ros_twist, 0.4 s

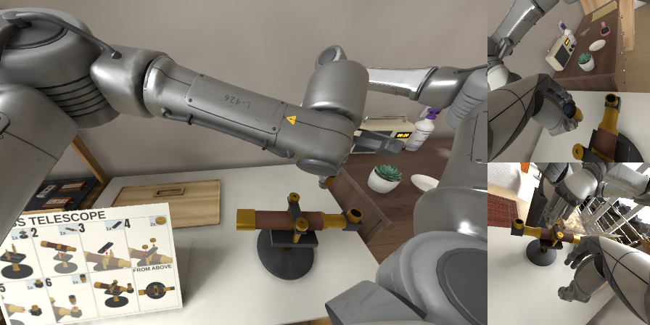R 505 -402 301, 0 0 -100, -50 87 0, 49, tips 13 18 134, 25 83 136, 6 84 135, -11 43 71. L 338 -335 306, -1 0 -100, -45 90 1, 23, tips 15 -30 134, 26 -71 136, 7 -69 135, -11 -46 60. Base. Head -21 39. Camera 135 -34 586, 72 -28 -63, -36 -93 0

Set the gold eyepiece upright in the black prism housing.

right_twist: {linear: {x: 0.001, y: 0.001, z: 0.000}, angular: {x: 0.00, y: 0.00, z: 0.00}}
right_gripper: {position: 0.049}
right_thumb: {thumb_x: 0.000, thumb_y: 0.000, thumb_z: 0.000}
right_index: {index_x: 0.000, index_y: 0.000, index_z: 0.000}
right_middle: {middle_x: 0.000, middle_y: 0.000, middle_z: 0.000}
right_ring: {ring_x: 0.000, ring_y: 0.000, ring_z: 0.000}
left_twist: {linear: {x: 0.000, y: 0.001, z: 0.000}, angular: {x: 0.00, y: 0.00, z: 0.00}}
left_gripper: {position: 0.008}
left_thumb: {thumb_x: 0.000, thumb_y: 0.000, thumb_z: 0.000}
left_index: {index_x: 0.000, index_y: 0.000, index_z: 0.000}
left_middle: {middle_x: 0.000, middle_y: 0.000, middle_z: 0.000}
left_ring: {ring_x: 0.000, ring_y: 0.000, ring_z: 0.000}
cmd_vel: {linear: {x: 0.000, y: 0.000}, angular: {z: -0.093}}
head: {pan: 0.00, tilt: 0.00}
